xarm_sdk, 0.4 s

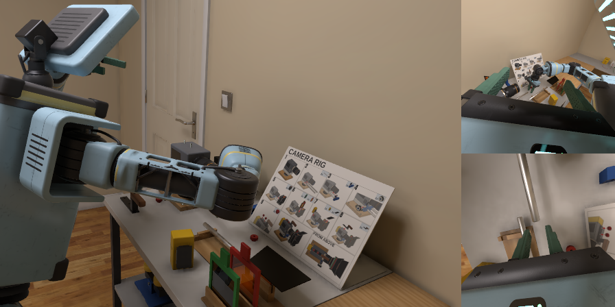R 492 -279 941, 9 28 -96, 95 -30 1, 30. L 311 39 1366, 44 -89 -15, -90 -43 -9, 110. Base. Camera -363 -989 1474, 74 60 -29, 64 -76 6
right.set_servo_cartesian([492.3, -279.2, 940.9, 179.7, -17.1, 72.5])
right.set_gripper_position(231)
left.set_servo_cartesian([311.1, 38.6, 1365.9, -148.8, -79.6, -95.4])
left.set_gripper_position(850)
base.move(0.0, 0.0, 0.0)

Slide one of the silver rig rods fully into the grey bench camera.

right.set_servo_cartesian([493.3, -279.6, 941.3, 179.8, -17.0, 72.5])
right.set_gripper_position(61)
left.set_servo_cartesian([311.3, 38.6, 1365.7, -148.8, -79.6, -95.3])
